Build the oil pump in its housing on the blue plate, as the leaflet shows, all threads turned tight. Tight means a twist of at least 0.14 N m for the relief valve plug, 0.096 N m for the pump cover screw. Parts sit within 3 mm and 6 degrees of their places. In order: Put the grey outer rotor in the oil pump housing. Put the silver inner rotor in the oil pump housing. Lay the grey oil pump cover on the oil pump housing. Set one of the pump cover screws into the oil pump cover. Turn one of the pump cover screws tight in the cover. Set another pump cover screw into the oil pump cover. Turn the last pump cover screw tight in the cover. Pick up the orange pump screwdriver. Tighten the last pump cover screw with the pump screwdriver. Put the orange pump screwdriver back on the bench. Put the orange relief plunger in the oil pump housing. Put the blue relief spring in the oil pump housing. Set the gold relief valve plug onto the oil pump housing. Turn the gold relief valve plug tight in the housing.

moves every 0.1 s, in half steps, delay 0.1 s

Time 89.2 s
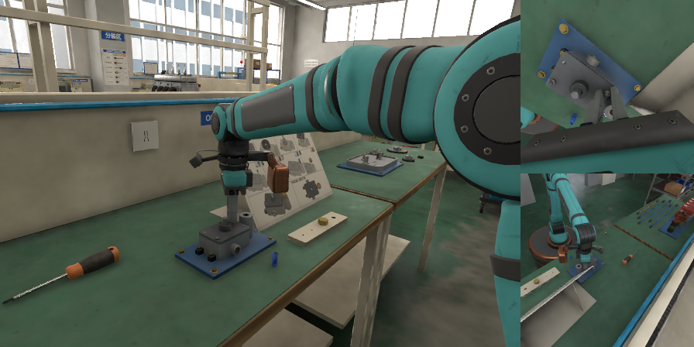C516 R490579428500600500469500595015

R501496496502460500500
R501496496500550500485
R500496498500612500500
R501496498500630500500
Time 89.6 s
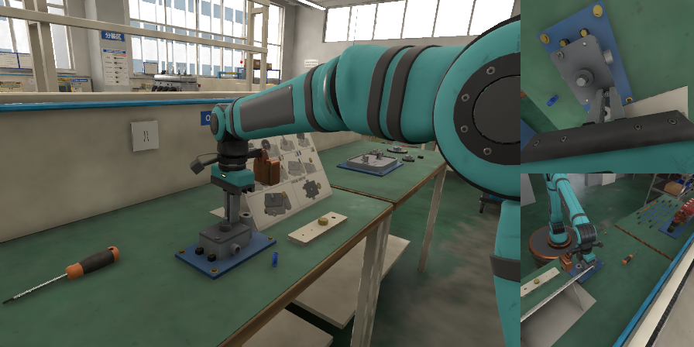C516 R490579427500600500447500585010

R501496498500632500500
R501496498500618500500
R501496498500540500500
R501496498500450500510
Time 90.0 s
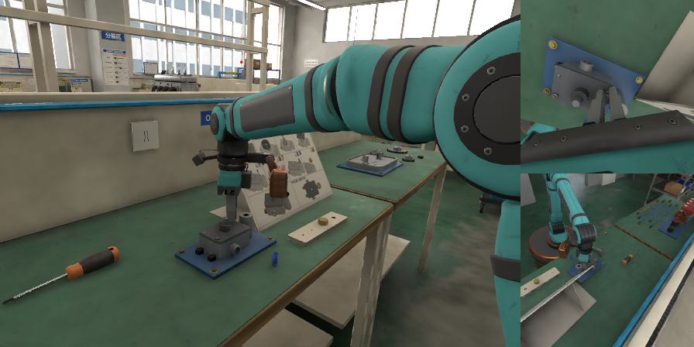C516 R490579427500600500515500599010

R501496498500390500505
R500498498500370500500
R500498498500368500500
R499498496500382500500
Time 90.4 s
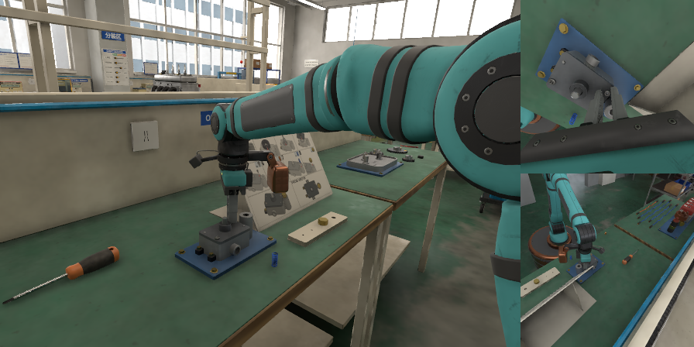C516 R490579428500600500459500591015

R501496496502462500500
R501496496502550500485
R501496498500610500500
R501496498500630500500
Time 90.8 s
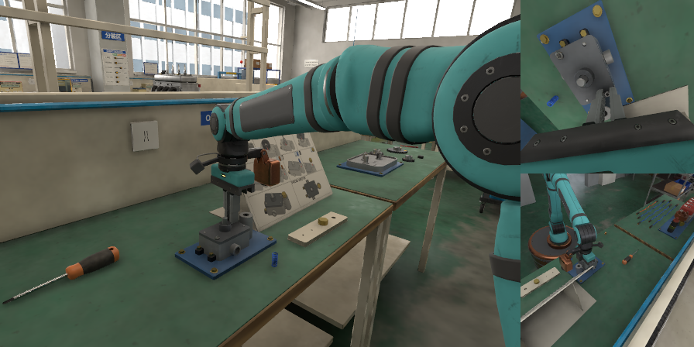C516 R490579427500600500447500585010

R501496498500634500500
R501496498500618500500
R501496498500538500500
R501496498500450500510
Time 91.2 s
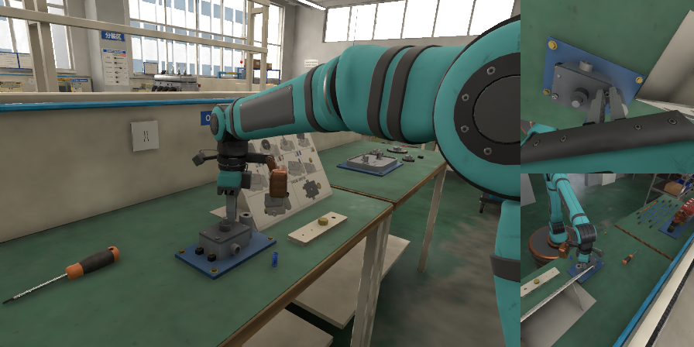C516 R490579427500600500516500599010

R501496498500390500505
R501496498500372500500
R500498498500368500500
R499498496500382500500
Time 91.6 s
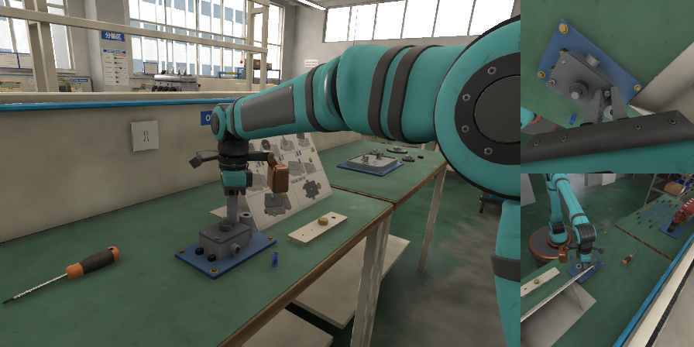C516 R490579427500600500469500595015

R499496496500460500500
R501496496502548500485
R501496498502610500500
R501496498500630500500
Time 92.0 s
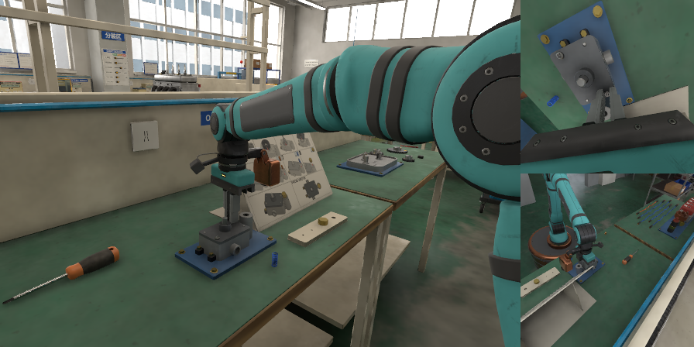C516 R490579427500600500447500585010

R501496498500634500500
R501496498500618500500
R501496498500540500500
R501496498500450500510
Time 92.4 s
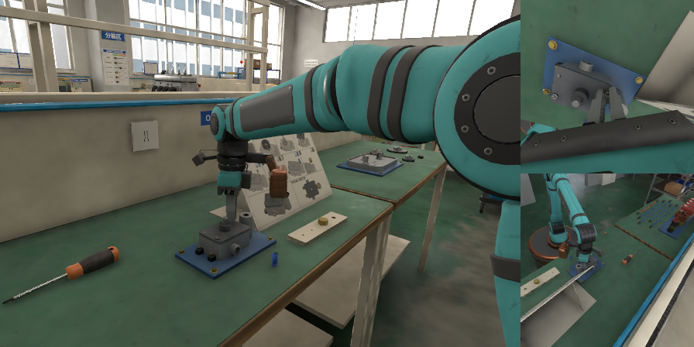C516 R490579427500600501515500599010

R501496498500390500505
R501496498500370500500
R500498498500368500500
R500498498500384500500
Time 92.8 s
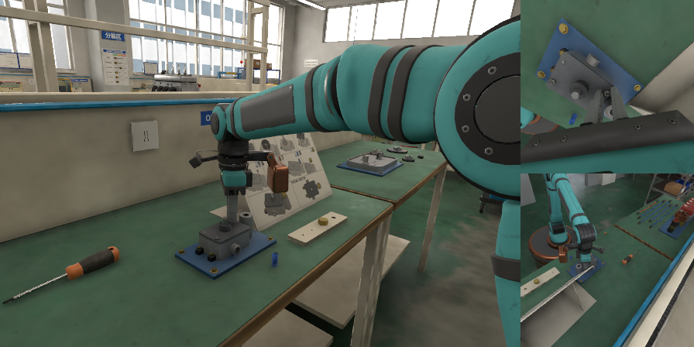C516 R490579428500600500459500591015

R499498496500462500500
R501496496502548500485
R501496496502610500500
R501496498500630500500
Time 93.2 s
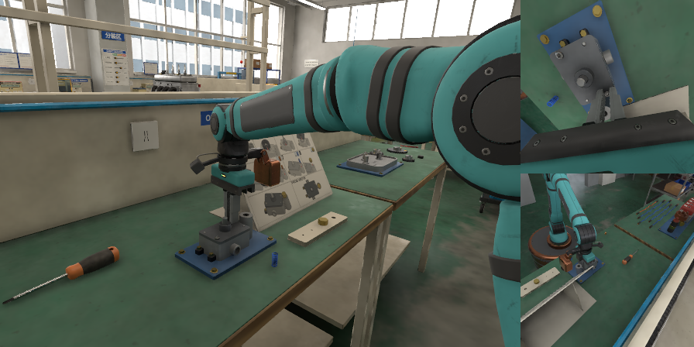C516 R490579427500600500447500585010

R501496498500634500500
R501496498500618500500
R501496498500538500500
R501496498498450500510
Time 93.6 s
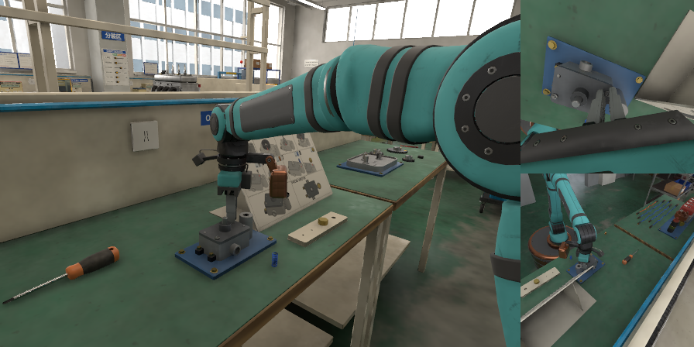C516 R490579427500600501522499598010

R501496498500390500505
R500496498500372500500
R499496496500368500500
R499496496500382500500
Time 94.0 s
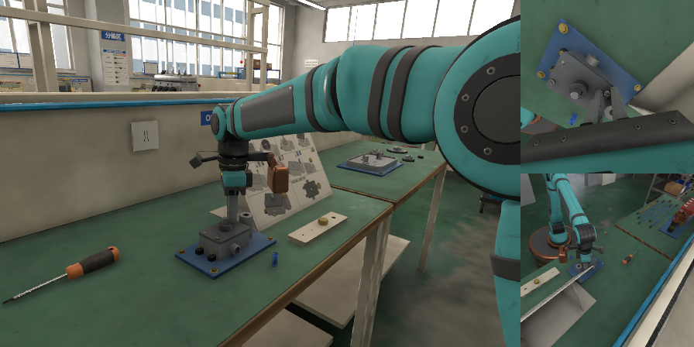C516 R490579427500600500469500595015

R501498498502460500500
R501496498502548500485
R501496498500610500500
R500496498500630500500
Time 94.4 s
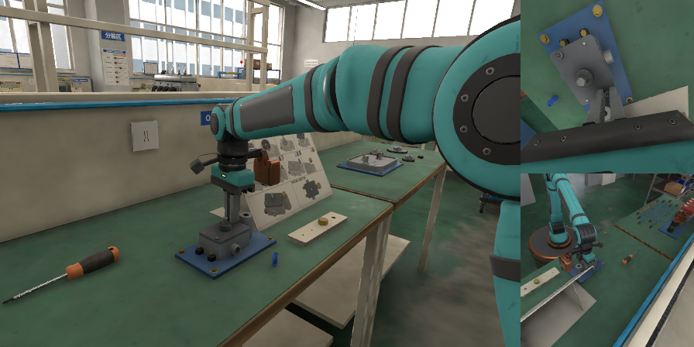C516 R490579427500600500439500579010

R500496498500634500500
R500496498500618500500
R501496498500540500500
R501496498500450500510
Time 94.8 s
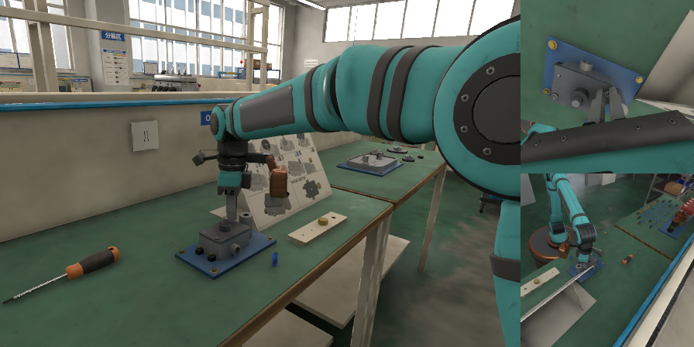C516 R490579427500600500522500598010

R501496498500390500505
R500496498500370500500
R500498498500368500500
R499498496500382500500
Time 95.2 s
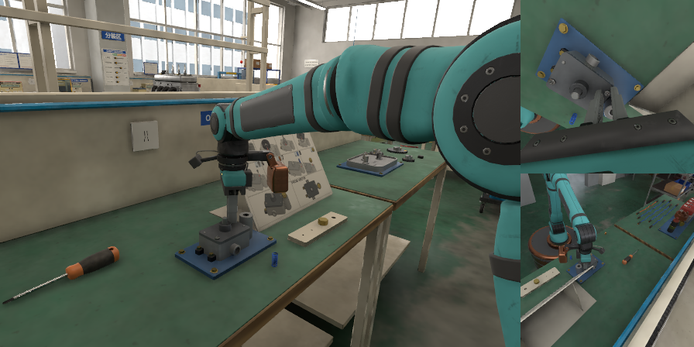C516 R490579428500600500459500591015

R501496496500460500500
R501496496500550502485
R501496498502612501500
R501496498500630500500
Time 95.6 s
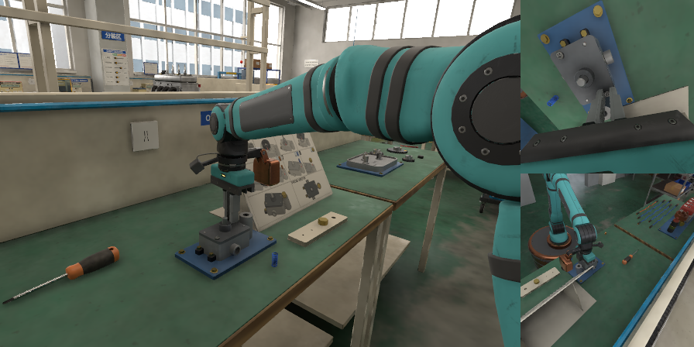C516 R490579427500600500439500579010

R501496498500632500500
R501496498500624500500
R501496498500586500500
hold
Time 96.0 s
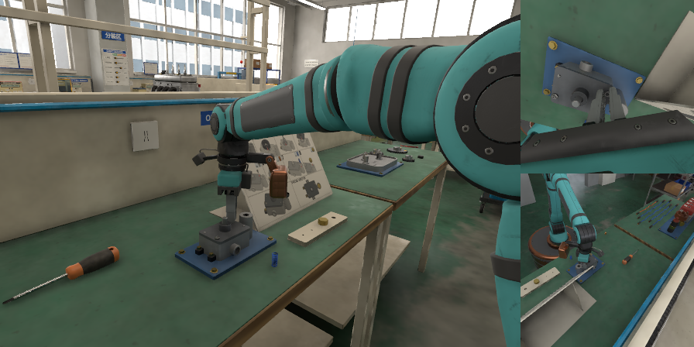C516 R490579427500600501525499597010

hold
hold
hold
R501496498500454500510
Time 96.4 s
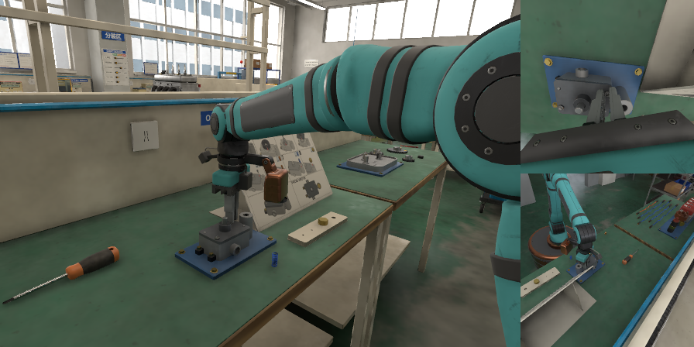C516 R490579427500600500534500594010

R501496498500408498505
R501496498500376498500
R499498496500370500500
R499498496500368500500
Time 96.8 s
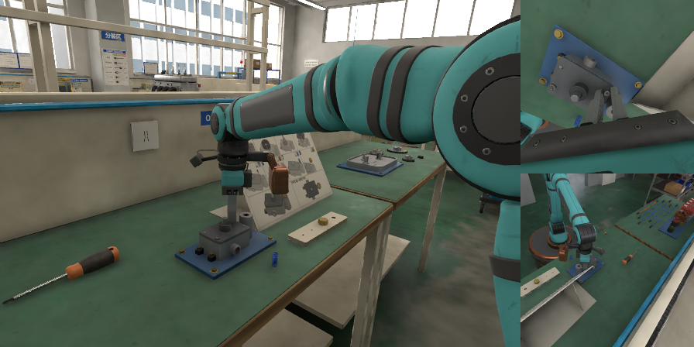C516 R490579428500600500479500598015

R501496496502382500500
R501496498502460500500
R501496498500550500485
R501498498500612502500
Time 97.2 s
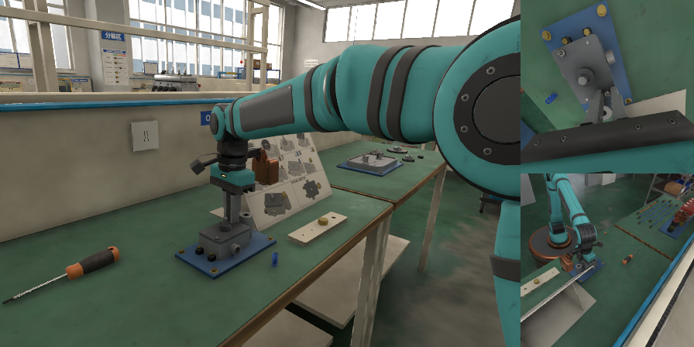C516 R490579427500600500439500580010

R501498498500630500500
R501498498500632500500
R501498498500618500500
R501498498500540500500
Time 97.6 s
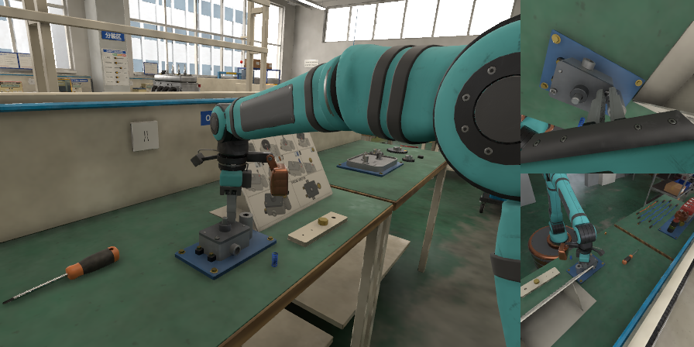C516 R490579427500600500507500600009

R501498498500450500510
R501498498500388498505
R500498498500370498500
R499496496500368500500
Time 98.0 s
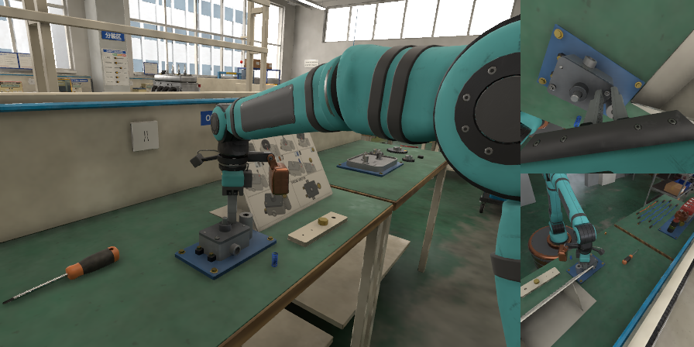C516 R490579428500600500479500598014

R499496496500384500500
R501496498500460500500
R501498498500548500486
R501498498500610500500
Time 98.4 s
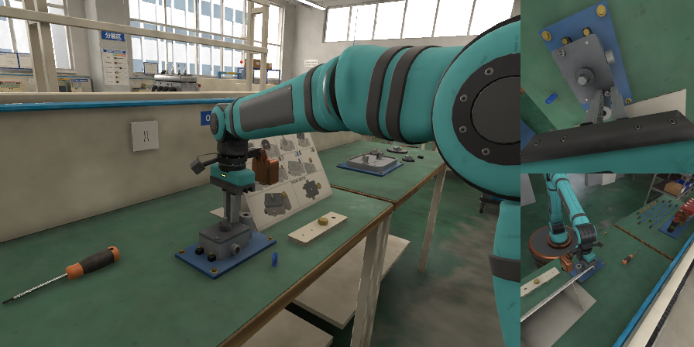C516 R490579427500600500439500579010

R501498498502630500500
R501498498500634500500
R501498498500618500500
R501498498500540500500
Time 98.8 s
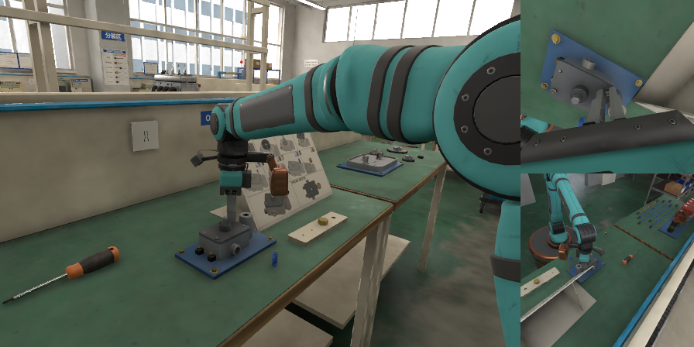C516 R490579427500600500507500600009

R501498498500450500510
R501498498500390500505
R501498498500370500500
R500496498502368500500
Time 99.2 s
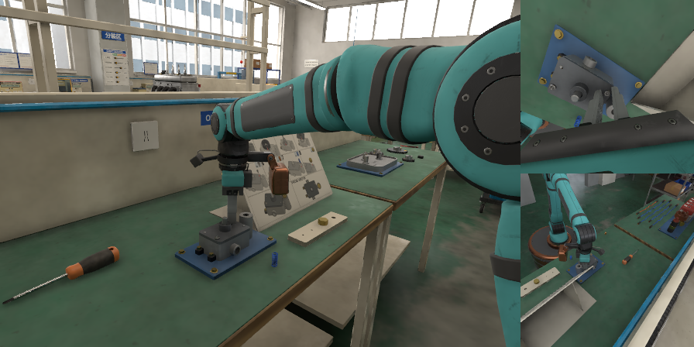C516 R490579428500600500469500595014

R499496496502384500500
R499496496502460500500
R501496498500548500485
R501496498500610500500
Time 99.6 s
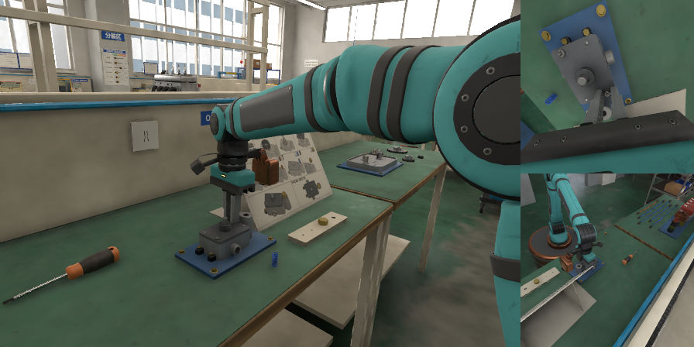C516 R490579427500600500433500574010

R501496498500630500500
R501496498500634500500
R501496498500618500500
R501496498500540500500
